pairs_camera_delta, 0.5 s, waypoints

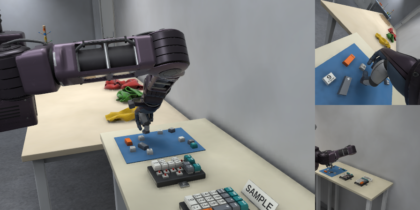R -49 90 1080, 4 96 29, -41 -25 88, 11, tips 14 23 91, 14 57 92, 6 36 62, -8 34 55, -18 32 50. Base. Camera 428, -4 -96 -29

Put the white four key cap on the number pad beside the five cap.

position x=-5 y=+3 z=+16 rotation rx=+0.0 ry=-0.5 rz=+0.0 grip=+1 thumb thumb_x=+0 thumb_y=-1 thumb_z=+0 index index_x=+0 index_y=+0 index_z=+0 middle middle_x=+0 middle_y=+0 middle_z=-1 little little_x=+0 little_y=+0 little_z=+0 | base forward=+0 left=+0 turn_left=+0.0
